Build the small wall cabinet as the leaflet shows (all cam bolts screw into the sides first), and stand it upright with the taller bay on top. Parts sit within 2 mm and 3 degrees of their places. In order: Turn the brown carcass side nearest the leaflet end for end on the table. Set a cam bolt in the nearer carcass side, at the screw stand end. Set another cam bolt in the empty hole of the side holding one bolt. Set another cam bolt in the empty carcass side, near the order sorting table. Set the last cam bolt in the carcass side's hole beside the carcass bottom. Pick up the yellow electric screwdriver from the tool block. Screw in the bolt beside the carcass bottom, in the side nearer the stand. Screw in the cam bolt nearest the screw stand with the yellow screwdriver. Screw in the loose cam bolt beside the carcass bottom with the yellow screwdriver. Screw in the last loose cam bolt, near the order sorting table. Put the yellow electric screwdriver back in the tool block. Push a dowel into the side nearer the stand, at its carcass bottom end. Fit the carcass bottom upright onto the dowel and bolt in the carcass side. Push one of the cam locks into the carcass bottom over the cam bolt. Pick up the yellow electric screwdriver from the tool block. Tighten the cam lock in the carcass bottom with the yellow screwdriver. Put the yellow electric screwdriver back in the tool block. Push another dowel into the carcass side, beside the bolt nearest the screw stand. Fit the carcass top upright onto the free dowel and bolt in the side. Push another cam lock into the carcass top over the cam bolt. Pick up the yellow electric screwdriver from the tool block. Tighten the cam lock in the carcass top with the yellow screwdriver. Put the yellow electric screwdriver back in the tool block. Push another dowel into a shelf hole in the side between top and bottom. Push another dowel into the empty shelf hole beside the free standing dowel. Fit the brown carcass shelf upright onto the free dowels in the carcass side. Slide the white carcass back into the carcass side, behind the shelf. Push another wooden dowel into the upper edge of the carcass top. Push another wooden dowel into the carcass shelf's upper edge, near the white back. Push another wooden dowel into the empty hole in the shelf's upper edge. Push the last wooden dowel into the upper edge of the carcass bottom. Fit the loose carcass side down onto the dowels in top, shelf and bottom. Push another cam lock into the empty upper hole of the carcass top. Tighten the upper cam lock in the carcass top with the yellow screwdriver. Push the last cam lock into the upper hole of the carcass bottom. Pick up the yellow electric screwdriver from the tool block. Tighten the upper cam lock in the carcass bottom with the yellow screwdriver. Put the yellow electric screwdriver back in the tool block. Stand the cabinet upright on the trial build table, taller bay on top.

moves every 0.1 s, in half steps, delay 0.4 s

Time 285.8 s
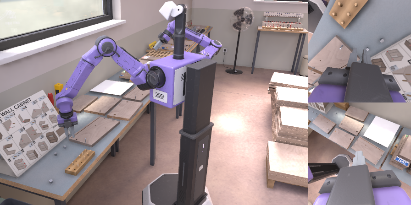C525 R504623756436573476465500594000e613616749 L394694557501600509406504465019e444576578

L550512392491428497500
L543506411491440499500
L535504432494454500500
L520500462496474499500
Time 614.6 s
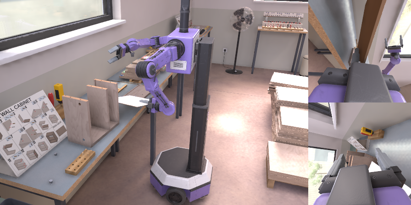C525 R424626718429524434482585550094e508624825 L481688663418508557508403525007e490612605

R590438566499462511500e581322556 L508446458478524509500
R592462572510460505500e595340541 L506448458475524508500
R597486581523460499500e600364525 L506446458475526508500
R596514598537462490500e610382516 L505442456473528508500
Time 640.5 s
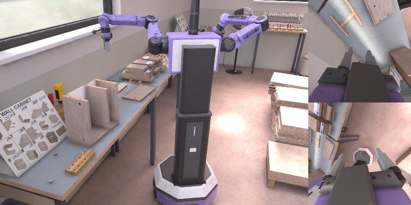C525 R621624813461591516589532534094e689572739 L415625747500600500539500408042e496577771

B464500499
B477500499
B491500500
B499500505
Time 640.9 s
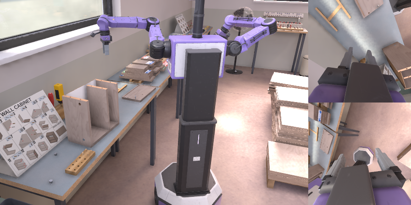C525 R624624788461591516589532533094e692572713 L418625722500600501539500408042e499577745

B501500513
L499502504 B500500523
L498500494 B500500532
R496496493 B500500540
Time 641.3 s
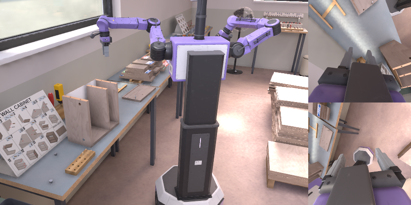C525 R625624781461591516589532534094e693572702 L419625714500600501539500408042e500577734

L498500494 B500500548
B500500555
B500500562
L499500498 B500500568
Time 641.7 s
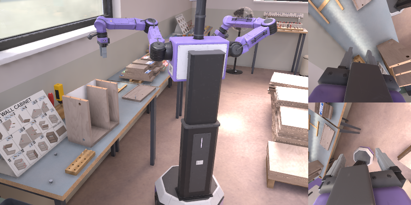C525 R615624785460591513586532541094e689572713 L415625702500600500547500411042e494577728

B500500574
R497498497 B500500578
B500500581
R498500501 B500500584
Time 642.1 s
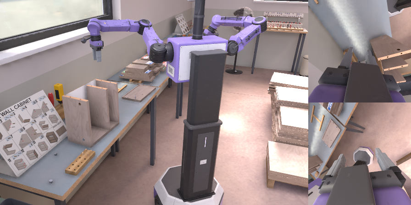C525 R595625790459591506579532553094e681571727 L410625678500600500559500419042e486577718

L500500500 B500500586
B500500587
B500500587
B500500586
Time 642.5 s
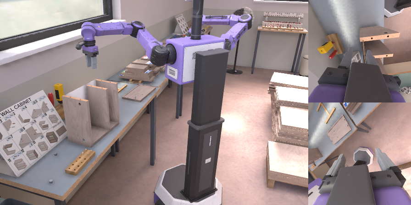C525 R564624792458591497565532569094e663571749 L409625641500600500576500435042e474577698

B500500584
B500500581
B500500577
B500500572
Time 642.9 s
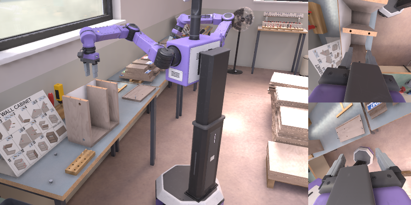C525 R531624786460591487546532583094e637571769 L419625601500600501590500455042e467577672

B500500566
B500500559
R503500501 B500500552
L499498503 B500500545
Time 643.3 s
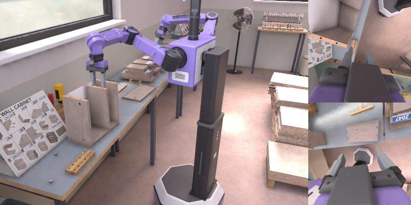C525 R503624773465591478525532591094e610571781 L436625567500600501597500477042e467576647

B500500537
B500500529
R501500502 L501500502 B500500520
B500500511
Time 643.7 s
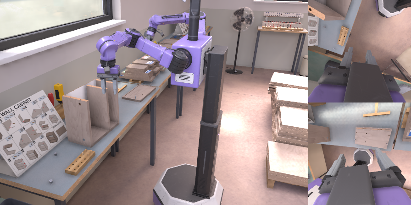C525 R485624760469591473510532594094e588571786 L452625546500600501600500494042e470576629

R503500503 L499500504
hold
hold
L500500500
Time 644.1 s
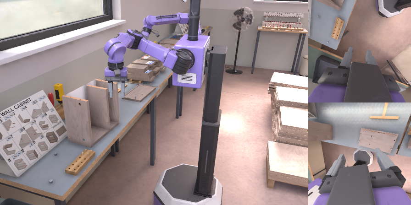C525 R477624753471591470503532595094e576571787 L461625537500600501600500501042e473576620

hold
hold
L482532502500504500477
L463566503500508500500
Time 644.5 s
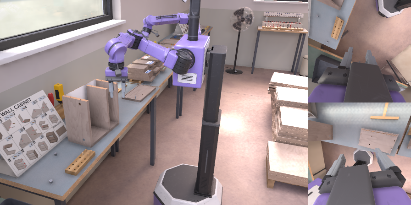C525 R478624754471591470502532595094e576572787 L461625538500600500600500501042e474576620

L441604506500514500500e479560500
L428626506500516500500e476574497
L420638506500518500500e477582495
L418644507500518500500e481576485
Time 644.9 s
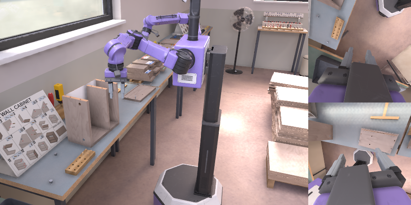C525 R478624753471591470502532595094e576572787 L460627538500600500600500500024e473577620

L420644506498518501500e484578482
L420644506499518503500e486582475
L418642507499518503500e491584471
L418642507499520503500e492584463
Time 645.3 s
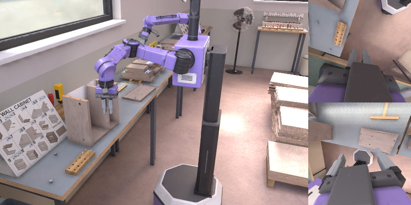C525 R477624753471591470502532595094e576572787 L447649539501600501600499491019e470588620

L420638506499518503500e497582457
L426632504499518503500e501580451
L439608505501514502500e506570452
L453582504501510502500e505550456
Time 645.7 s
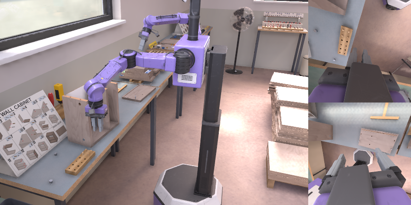C525 R478624753471591470502532595094e576572787 L431677540501600500598499478019e467606614

L471546503499506503500e505532477
Le501510491
hold
hold
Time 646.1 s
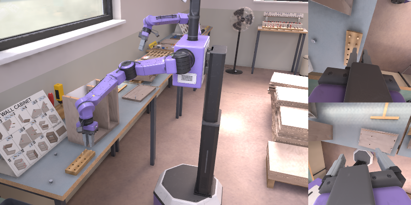C525 R477624753471591470502532595094e576572787 L421696541501600501595499470019e467616607

hold
hold
hold
hold
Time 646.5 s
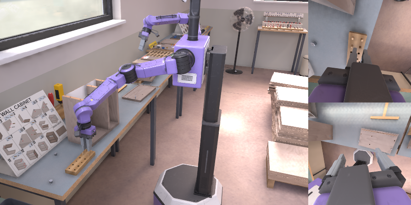C525 R478624753471591470502532595094e576572787 L419700541500600500595500468019e468619604

L499500498
hold
hold
L500500500
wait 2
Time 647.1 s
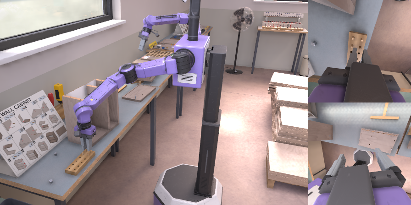C525 R478624753471591470502532595094e576572787 L418700541500600500595500468019e468619604

L502514499
L504526499502500499500
L504536499
L504534499
L502532499
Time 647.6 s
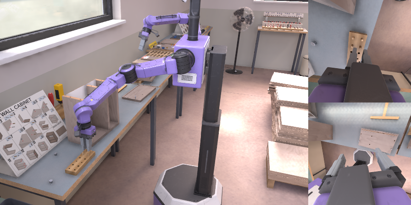C525 R478624753471591470502532595094e576572787 L418700541500600500595500468019e468619604

L502526499
L500516500
L500508500
hold
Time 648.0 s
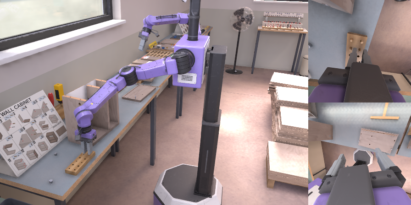C525 R478624753471591470502532595094e576572787 L419706540500600501595500468019e468622602

L500500500500500500481
hold
hold
hold
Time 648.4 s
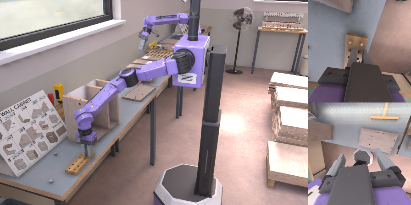C525 R478624753471591470502532595094e576572787 L419709540500600501595500468019e469624601

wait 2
L500464500e496484514
L500426500498502501500e493468530
L498380501
L501358502
L501342502e489410526
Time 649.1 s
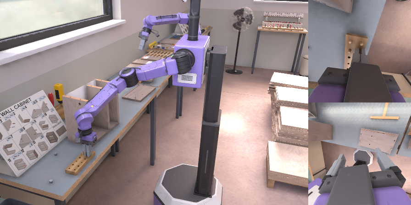C525 R478624753471591470502532595094e576572787 L419708540500600501595500468006e469624601

L503338501e495412523
L502338499e501412516
L500338500e502414506
L496338508501504497500e509410503
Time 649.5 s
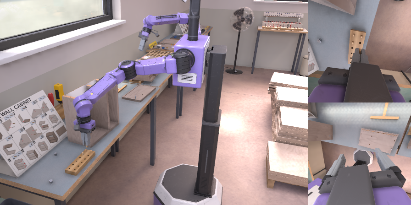C525 R478624753471591470502532595094e576572787 L419688541499600499595501467006e467615606

L488340521499512498500e512412505
L469364549499528498500e514426512
L449390579500546500500e513448521
L429430608500562500500e512470530
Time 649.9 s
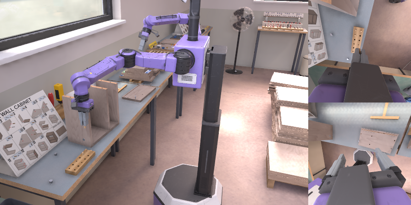C525 R478624753471591470502532595094e576572787 L419660541500600500595500467006e466600610

L418462625500572500500e505492528
L415488630502576499500
L419500622502572499500
L433502601502560499500
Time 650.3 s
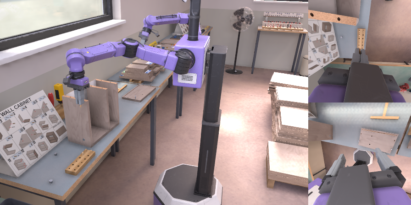C525 R478624753471591470502532595094e576572787 L413637550500600499587500450006e469586612

L451502576501546502500
L472500544501526502500
L488500521
hold
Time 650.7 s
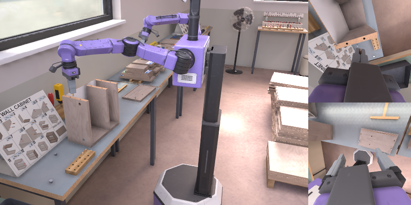C525 R477624754471591470502532595094e576572787 L398634572501600499557499418006e469585616

L500500500502500499500
hold
hold
L499514498
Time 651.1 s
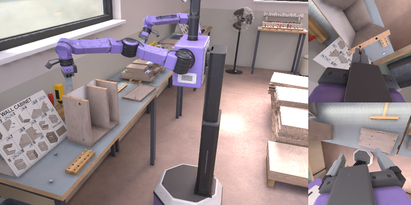C525 R478624753471591470502532595094e576572787 L393634580500600499543499410006e469586615

L499528496
L501532496
L499526496
L499518498
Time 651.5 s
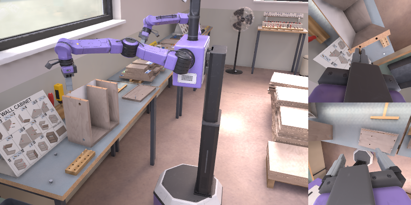C525 R478624753471591470502532595094e576572787 L393634580500600500543500410006e469586615

L499514498
hold
hold
hold
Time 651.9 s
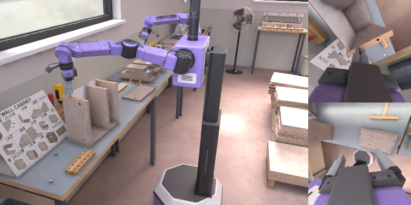C525 R477624753471591470502532595094e576572787 L393639579500600500543500410006e469588615

L500504500500498500500
L502508499
L502514499e498514507
L502518499500500500513
hold
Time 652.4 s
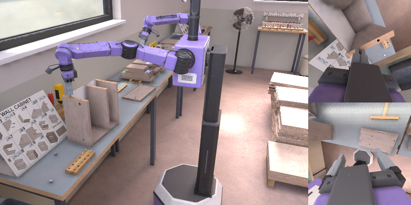C525 R478624753471591470502532595094e576572787 L393640579500600500543500410006e468589615

L500510500
hold
L500498500
L500482500
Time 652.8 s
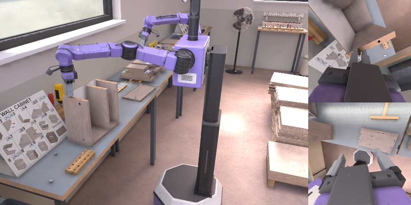C525 R478624754471591470502532595094e576572787 L393642579500600500544500410019e468590616

L500468500
L500464500
L502472499
L502484499
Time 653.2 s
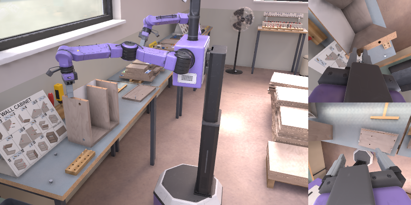C525 R478624753471591470502532595094e576572787 L393643579500600500544500410019e468591616

hold
L500498500
L500500500500500500481
hold
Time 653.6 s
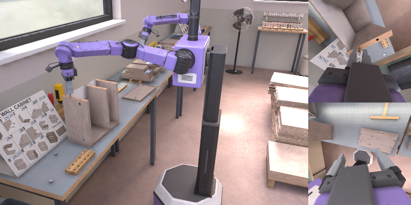C525 R478624753471591470502532595094e576572787 L393637579500600500544500410019e469588615

hold
hold
L500502500
L500514500
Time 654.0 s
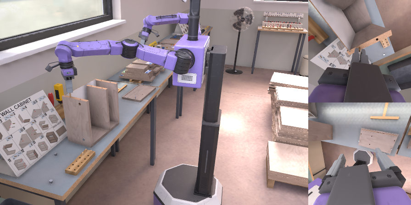C525 R478624753471591470502532595094e576572787 L393637579500600500544500410000e469588615

L500526500
L500532500
L500530500
L499528498
L499526498
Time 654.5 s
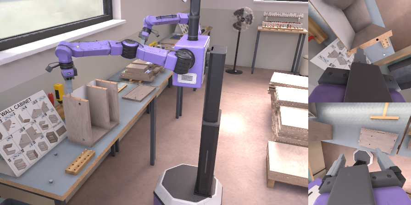C525 R478624753471591470502532595094e576572787 L393638579500600500544500410000e469588615

L499522498
L500520500
hold
hold
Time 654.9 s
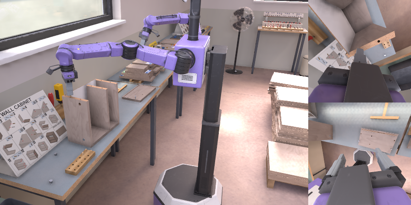C525 R478624754471591470502532595094e576572787 L393641579499600500544500410000e468590616

hold
L499518498e501496497
Le504480492
Le506466486
Le507462481
Le510460478
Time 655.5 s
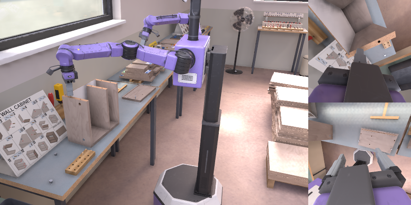C525 R478624754471591470502532595094e576572787 L393642579499600500544500410000e468590616

Le509464474
Le509464468
Le509466462
Le508470460
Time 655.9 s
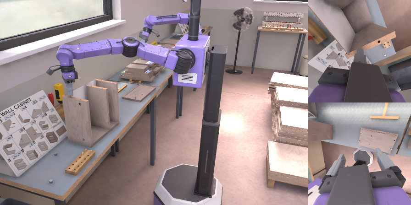C525 R478624754471591470502532595094e576572787 L393642579499600499544500410000e469585614

Le508478464
hold
hold
hold
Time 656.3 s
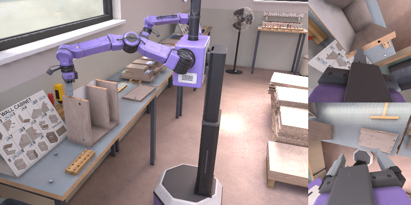C525 R478624754471591470502532595094e576572787 L393642579499600499544500410000e471578609

hold
L503486495500496500500
L507458483500488500500
L526450448500468500500
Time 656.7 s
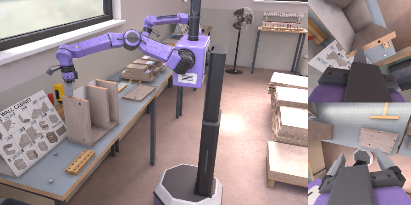C525 R478624754471591470502532595094e576572787 L393642579499600500544500410000e472574604

L548458412500444500500
L564482383502428499500
L567502374502422499519
L563534375502424499500e506494465
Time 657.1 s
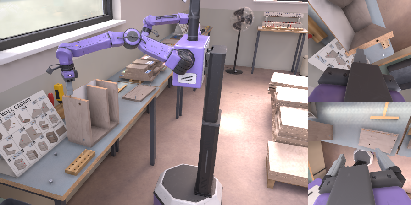C525 R477625753471591470502532595094e576572787 L394638577499600500547500412000e473572604

L556564386499428498500e494512468
L542598413499446498500e484534476
L528624443499464498500e476550478
L516644472500482500500e470564486
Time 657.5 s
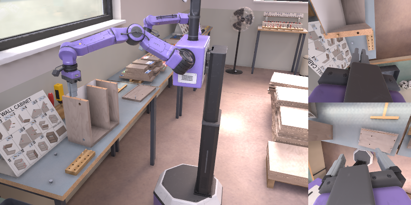C525 R478624753471591470502532595094e576572787 L406636555499600500583501444019e477566597

L507652489e470572491
L501656497e472580490
L498654501e475588487
L500646500e479592488
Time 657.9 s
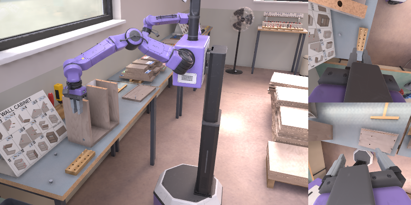C525 R478624753471591470502532595094e576572787 L411653544500600501594500466019e475570593

L500636500e487590485
L500612500
L498586501
L498548501
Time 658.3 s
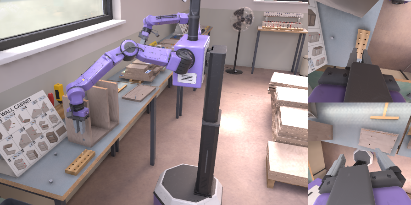C525 R478624753471591470502532595094e576572787 L412680543500600500595500468019e469584591

L499522503
hold
L501500502
hold
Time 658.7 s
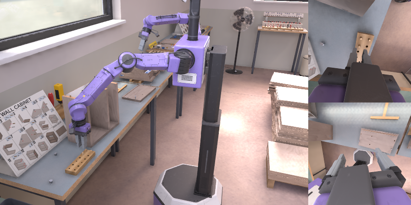C525 R477624753471591470502532595094e576572787 L412699543500600500595500468019e468599588

L500502500
L500512500
L500526500
L500532500
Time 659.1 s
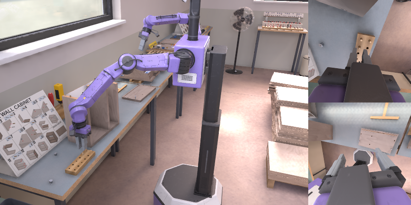C525 R478624753471591470502532595094e576572787 L412700543500600500595500468019e468601588

L500532500
L500530500
L500526500
L500518500
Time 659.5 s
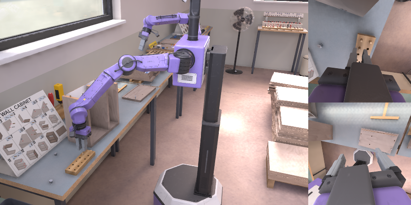C525 R478624753471591470502532595094e576572787 L412703543500600500595500468019e468602587

L500508500
hold
L500500500500500500481
hold
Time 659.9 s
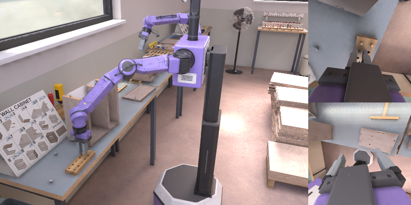C525 R478624753471591470502532595094e576572787 L412708543500600500595500468019e468607586

hold
hold
hold
hold
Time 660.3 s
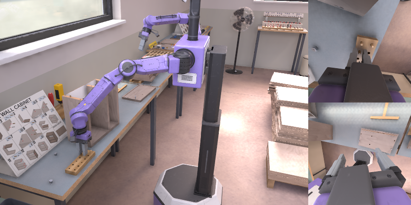C525 R478624753471591470502532595094e576572787 L412708543500600500595500468007e468608586

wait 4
L503464501
L503424501e495436525
L501378502498500501500e497402530
L501354502e505394528
L502338506e512388526
L502334508499502498500e522390524
L502336512501504497500e527402525
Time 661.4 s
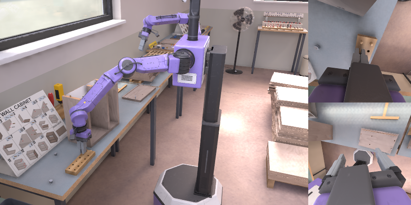C525 R477624753471591470502532595094e576572787 L412701543499600500595501468006e467599589

L502338520501508497500
L500340534501510497500
L501342550499514498500
L501354571499520498500e542424547
